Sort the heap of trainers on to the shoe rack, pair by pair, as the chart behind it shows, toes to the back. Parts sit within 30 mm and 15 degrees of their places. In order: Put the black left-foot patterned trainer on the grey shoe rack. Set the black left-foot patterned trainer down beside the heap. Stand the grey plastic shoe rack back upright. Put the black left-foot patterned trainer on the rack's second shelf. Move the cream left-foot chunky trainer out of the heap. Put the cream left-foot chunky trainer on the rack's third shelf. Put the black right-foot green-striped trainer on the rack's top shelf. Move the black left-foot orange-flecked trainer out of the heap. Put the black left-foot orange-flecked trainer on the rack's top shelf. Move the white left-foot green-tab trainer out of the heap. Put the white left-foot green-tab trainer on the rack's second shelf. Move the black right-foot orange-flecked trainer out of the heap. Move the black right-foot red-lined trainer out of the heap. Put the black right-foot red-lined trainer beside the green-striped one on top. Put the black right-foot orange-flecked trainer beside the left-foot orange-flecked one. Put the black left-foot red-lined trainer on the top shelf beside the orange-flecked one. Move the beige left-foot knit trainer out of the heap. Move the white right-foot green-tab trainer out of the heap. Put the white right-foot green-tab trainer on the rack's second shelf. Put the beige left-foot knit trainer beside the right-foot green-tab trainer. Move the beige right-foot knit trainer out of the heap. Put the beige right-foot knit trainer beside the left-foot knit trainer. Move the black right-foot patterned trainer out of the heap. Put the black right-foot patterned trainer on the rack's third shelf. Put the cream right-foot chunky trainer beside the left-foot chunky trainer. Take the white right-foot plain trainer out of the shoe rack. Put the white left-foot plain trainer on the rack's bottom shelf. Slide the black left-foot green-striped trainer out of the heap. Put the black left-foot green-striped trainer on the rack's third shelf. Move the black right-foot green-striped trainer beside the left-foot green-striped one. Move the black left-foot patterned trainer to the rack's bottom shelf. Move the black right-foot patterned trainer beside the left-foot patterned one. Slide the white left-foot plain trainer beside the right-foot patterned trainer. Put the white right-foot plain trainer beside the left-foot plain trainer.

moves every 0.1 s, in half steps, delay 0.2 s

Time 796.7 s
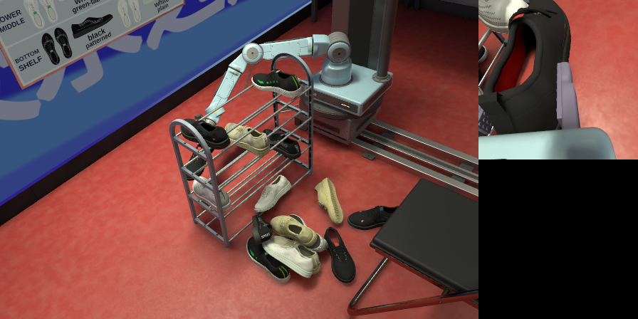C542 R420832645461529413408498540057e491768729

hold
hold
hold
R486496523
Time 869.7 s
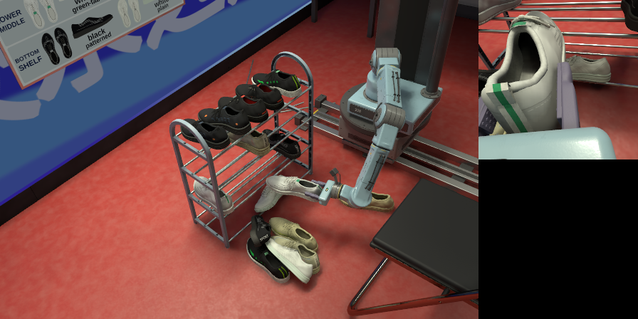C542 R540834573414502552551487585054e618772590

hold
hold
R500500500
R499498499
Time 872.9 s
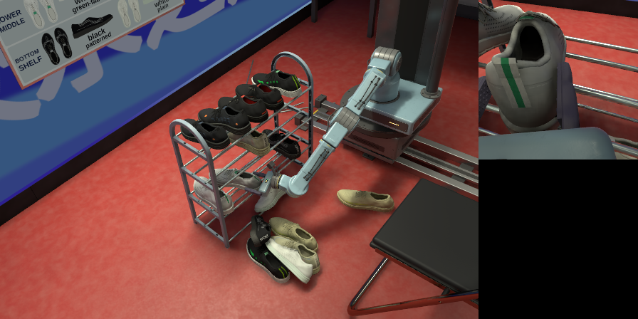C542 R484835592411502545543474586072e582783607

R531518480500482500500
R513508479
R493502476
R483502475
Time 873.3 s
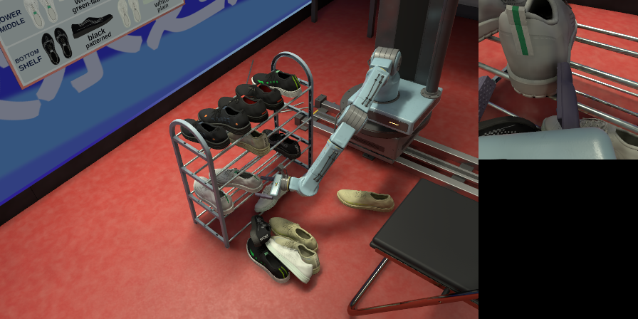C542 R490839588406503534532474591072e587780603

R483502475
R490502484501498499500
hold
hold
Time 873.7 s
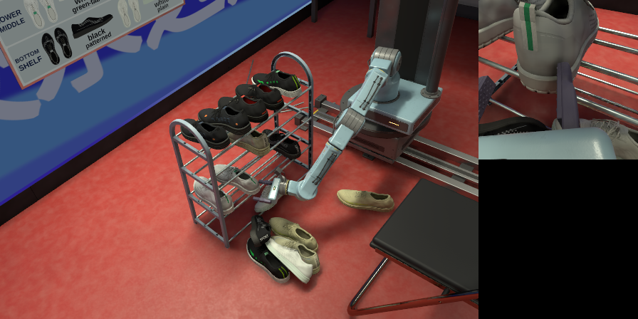C542 R487839583406503534532474591072e585785605

hold
R492502494
R486502489
R483502489
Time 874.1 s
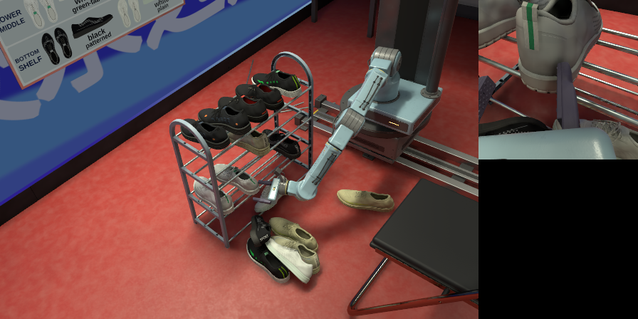C542 R487839582406503533531474591072e585786606

R483500489
R489500494
hold
hold
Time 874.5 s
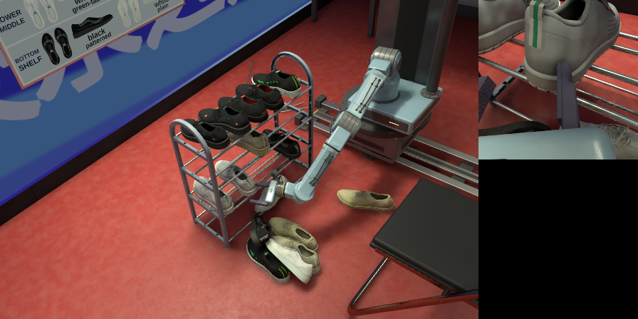C542 R484839580406503533531474591072e582791608

R500502500
R503500500
R520494500
R541484499
R559472489
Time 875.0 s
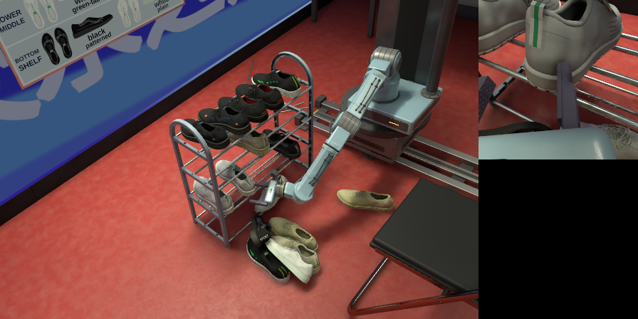C542 R484839581406503533531474591072e583789607

R569466481
R582484486497502500500
R593508497
R602532508497502500500e564478473
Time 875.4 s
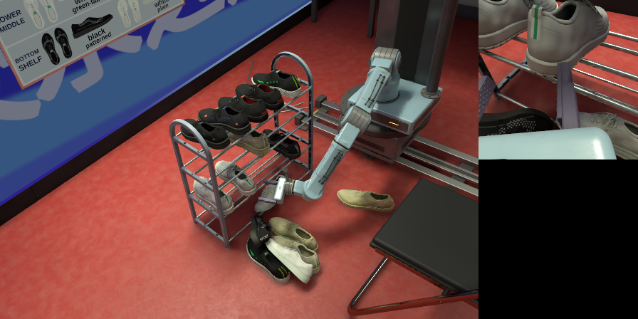C542 R495834578406503533531474591072e591779600

R609540515494502500500e561484476
R612542518
R615540518496502499500
R615536518494502500500
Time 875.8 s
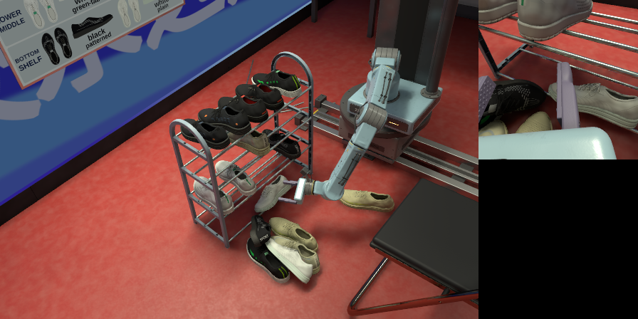C542 R520840580406504534532477592072e609772593

R617532518494502500500
R619530517494502500500
R617526515494504500500
R619524517493504499500e564496493
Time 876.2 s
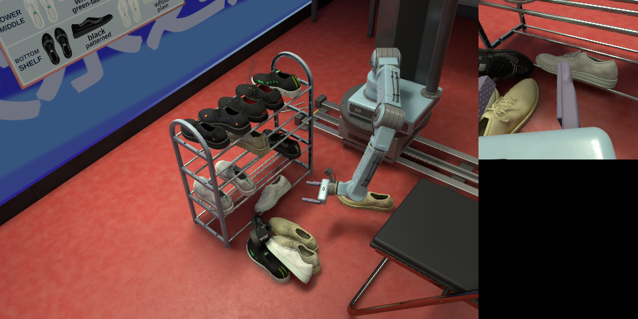C542 R545847584406506534532480593072e625772589

R617524515493502499500e561498496
R619524514494502500500e566502498
R619524514494502500500e568510500
R619524514493502499500
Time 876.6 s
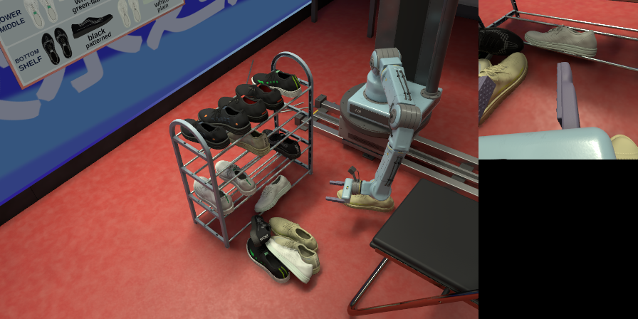C542 R567852586407508535533484593072e635771588

R619526514492504500500
R617528513492504500500
R615532513493502499500
R616538511493502499500
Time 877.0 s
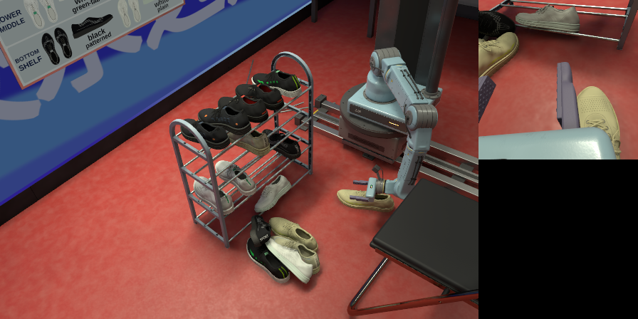C542 R596858590407510536535490593072e654774589

R613544511494502500500
R609552510493502499500
R605560508492502500500e551558525
R593570505492502500500
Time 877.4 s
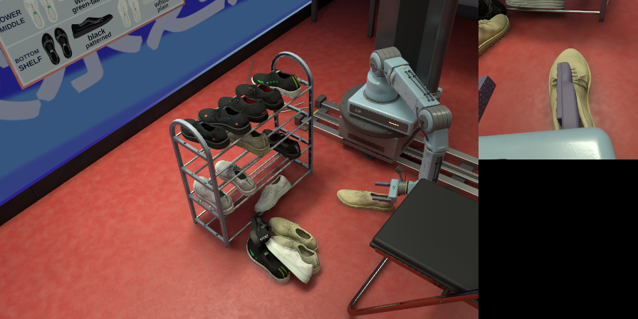C542 R618865592408512536536494593072e665779592

R579578506493502499500
R554570503
R528556500497500500500
R510532499
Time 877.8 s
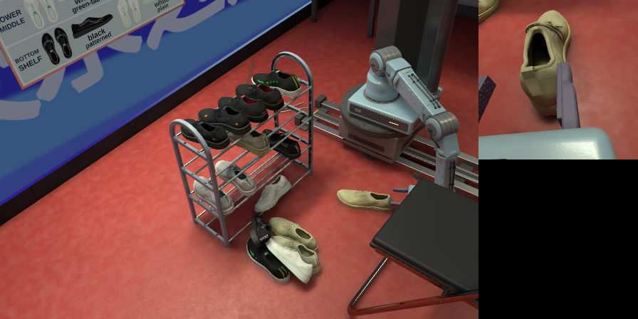C542 R640882593408515537537499593072e677799600

hold
hold
hold
hold
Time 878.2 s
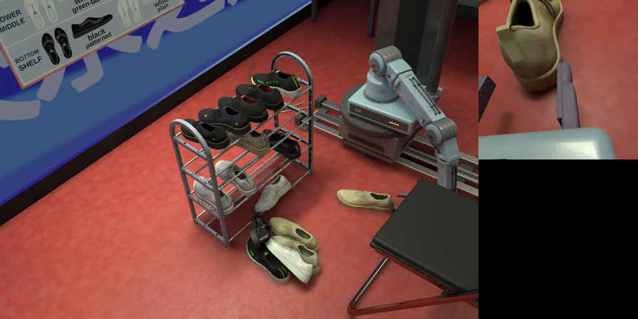C542 R643887593408515536537500593072e678804602

R479502507
R456504516
R448506521500498500500
R451508518
R458508517
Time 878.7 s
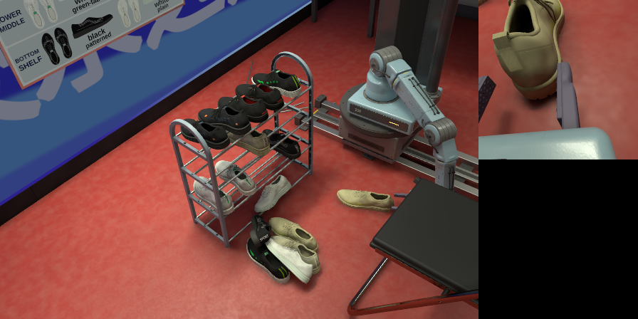C542 R636888595408515536537500593072e674802600

R463506514
R467504513
R467504510500500500493
R479502501
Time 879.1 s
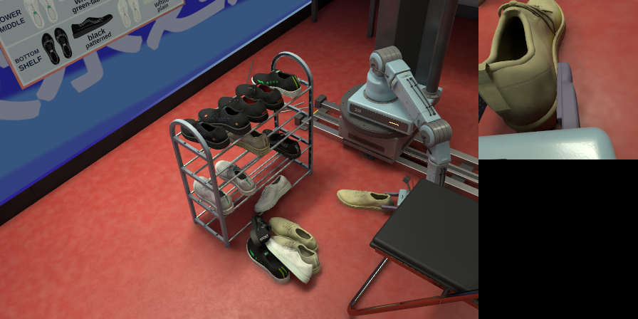C542 R628889599408515536536500593072e669802598

R489502494500500500482
R494502494
R496500496
R497500497
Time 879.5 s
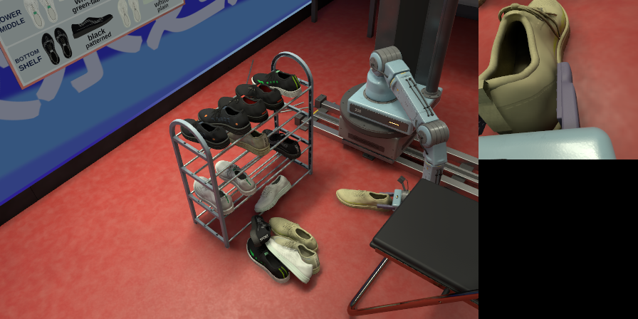C542 R624890599408516535536500593063e668802597

hold
hold
R500500500500500500490
R500500500500500500490
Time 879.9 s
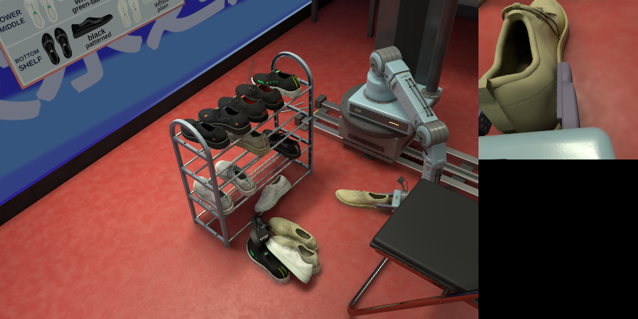C542 R624890598408516535536500593058e667802597

R500498500500500500490e492498497
R501480499
R503460500501502501500
R506444497501502504500
R506436497
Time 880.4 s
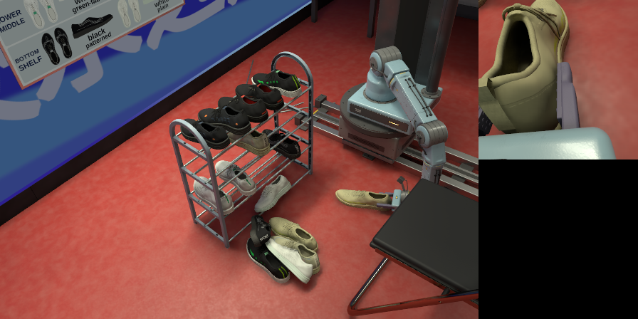C542 R624887598408516535536500593057e666798596

R507438496501500504500
R506450497501500504500
R503470500501500504500
hold
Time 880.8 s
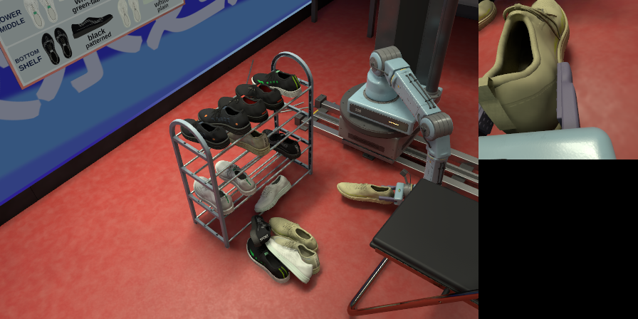C542 R625875598408514536536500593056e669786594

R500498500500500503500
hold
R497498500
R480492494500502503500
R459480487500506503500
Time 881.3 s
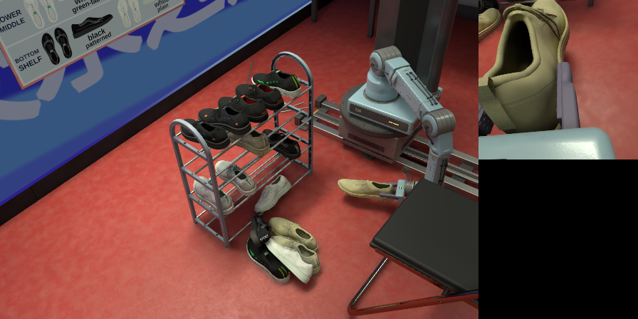C542 R625872598408513536536500593056e669785594

R435466477500510500500
R418458472500512500500
R404452469499514501500e425458482
R401448469499514501500
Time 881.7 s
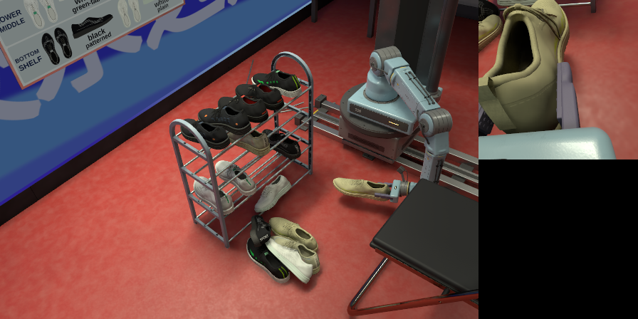C542 R615867594410513541541500591056e660780591

R400446468499514501500
R402448468500512500500
R402448470500512500500
R400446470499514501500
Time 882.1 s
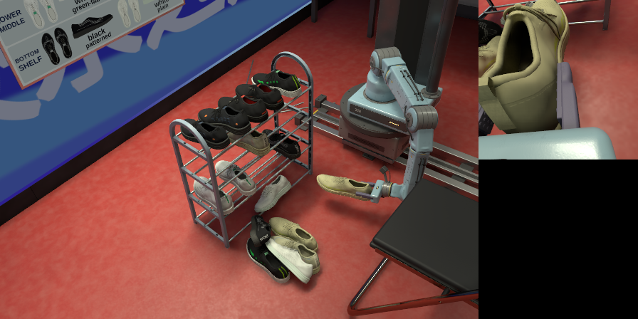C542 R593856587415513550551501586056e644772588

R400448473499514501500
R397448473500512500500
R398450475500510500500
R398450478500510500500e431492510
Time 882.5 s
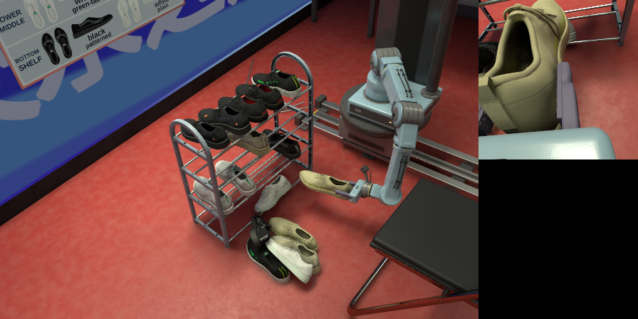C542 R571845581420514559559501580056e630767588

R398450480499510501500
R405454485499510501500
R424466489501508501500
R446476494501504501500
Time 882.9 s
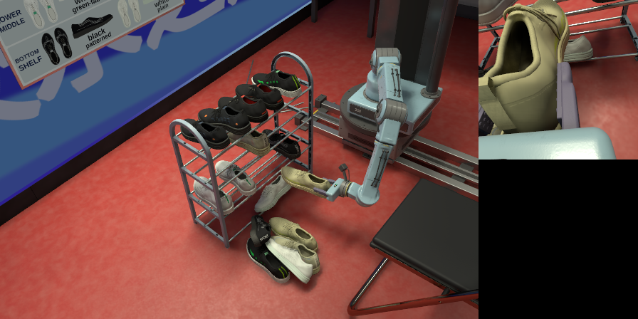C542 R549834577425515565566501575056e616767591

R472488497
R490494499
hold
hold
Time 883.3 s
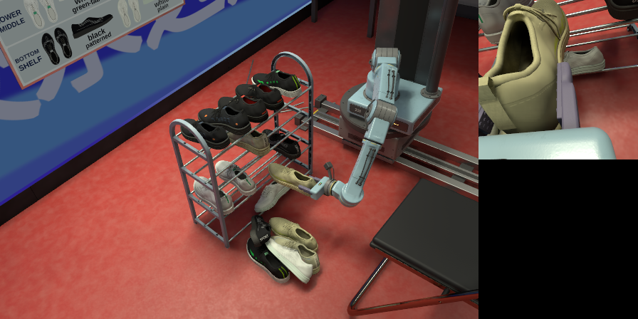C542 R539830576427515567568501573056e611768592

R484500516
R466502534
R448502552
R439504561
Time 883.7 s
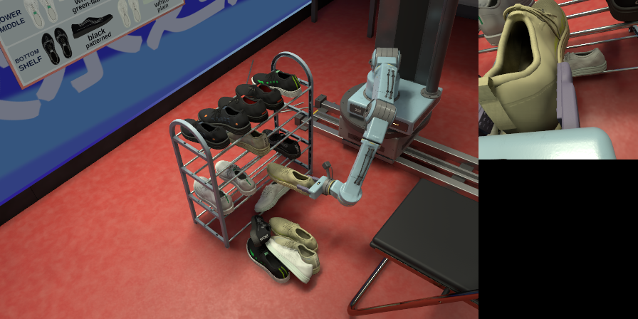C542 R537830578427515567568501574056e611768592

R434504567
R434504567
R432504565
R432504565e448490527
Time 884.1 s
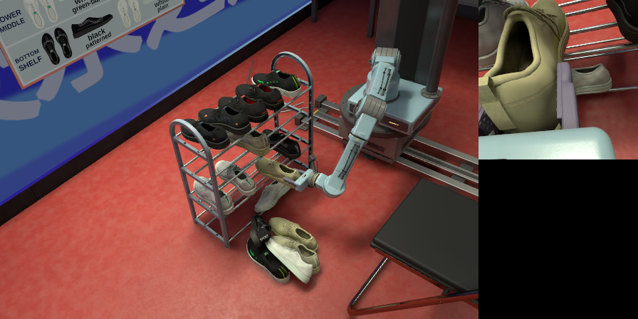C542 R522831593427515567568501574056e600763596

R439504561
R445506555
R453510547
R458512543
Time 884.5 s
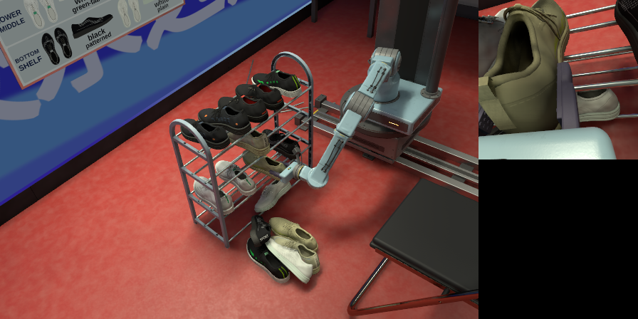C542 R510832605427515567568501574056e591762600

R463510526
R469508511
R473504496
R477500483
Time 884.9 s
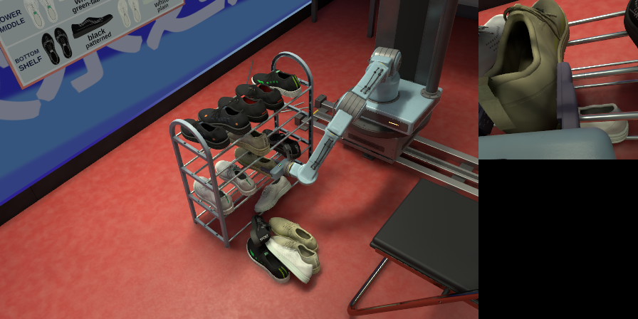C542 R501835612427515567568501573056e585764604

R480498477
R480500477
R477498477499496501500
R479498479
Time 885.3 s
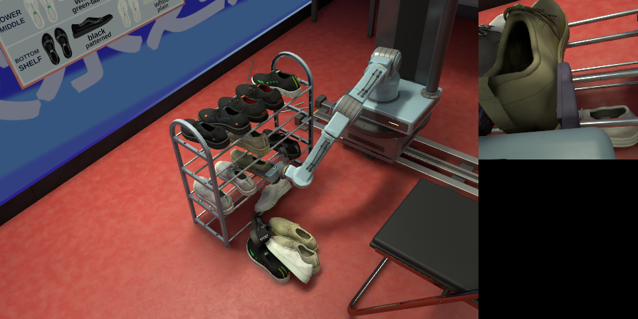C542 R496835609428515568569501573056e582771606

R487498484
hold
hold
R503502506501502501500
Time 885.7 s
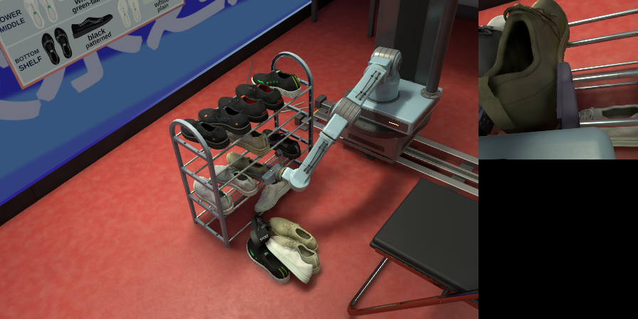C542 R493835606427515567568501574056e581773607

R507504510503506503500
R507510510
R504512504501504501516
R501508501
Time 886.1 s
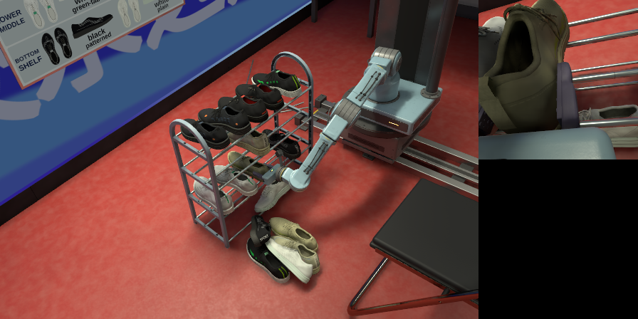C542 R494836607429514569569501572056e581774607

hold
hold
R500502503
R501502504
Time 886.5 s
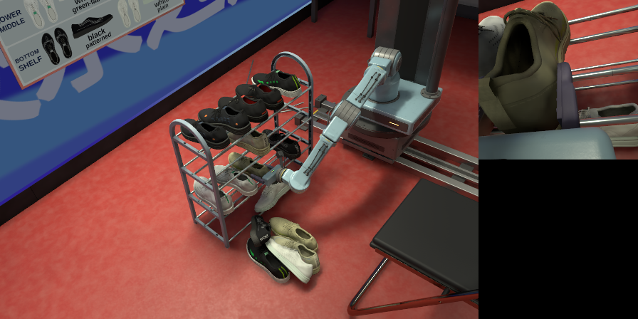C542 R494837607429514569570501571072e581776607

R503502506
R504502504
hold
hold
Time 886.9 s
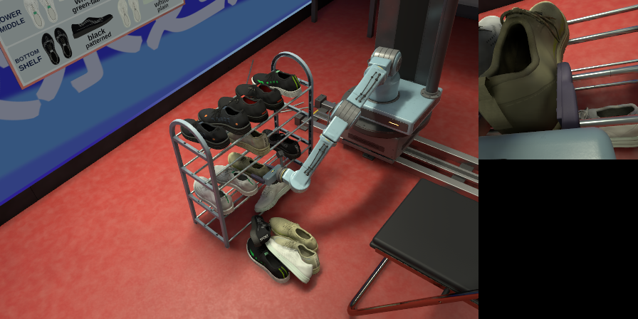C542 R495838608429514569570501571072e581776606

hold
R516496484
R531492469
R547490453
R554494449497500500500
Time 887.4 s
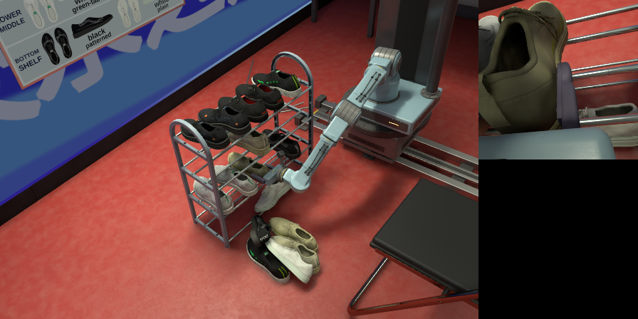C542 R497837606429514569570501571072e583775605

R556512443486496492500
R552534445473494482500e511468491
R547550448462492476500
R544560450455492472500
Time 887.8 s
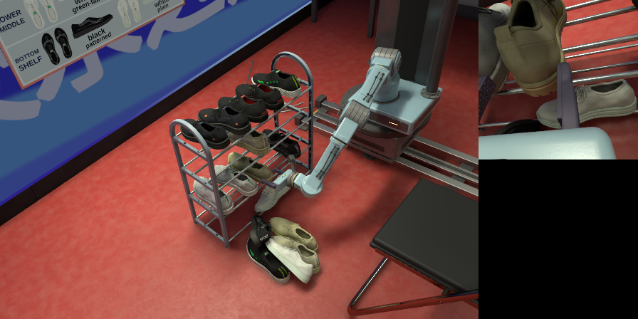C542 R508838595429521567569503573072e589771601

R542564452452490469500
R544566450452490469500
R544564450452490469500
R544562450452490469500
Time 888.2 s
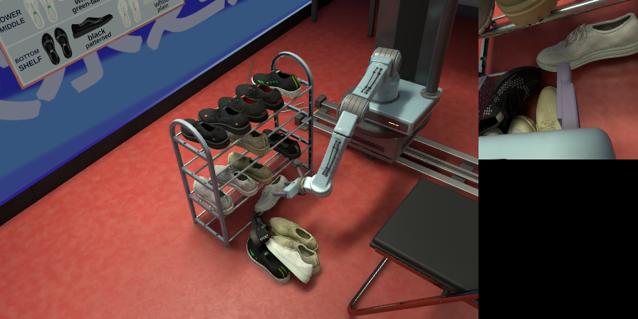C542 R518851584433555549565514574072e586763603

R544560450452490469500
R545560449452490469500
R541558450453492470500e458504531
R540554455456492473500
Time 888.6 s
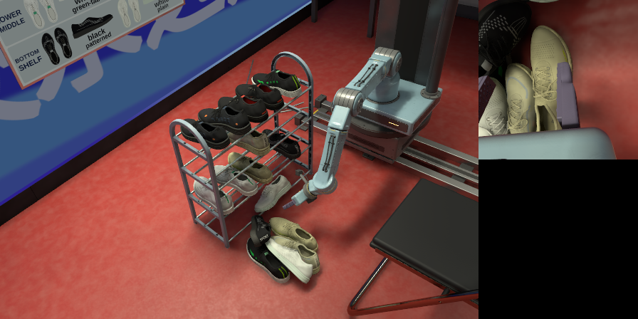C542 R526863574444579524564524573072e581760607

R532544465465492479500
R525532474476494484500
R510516487487498490500
hold
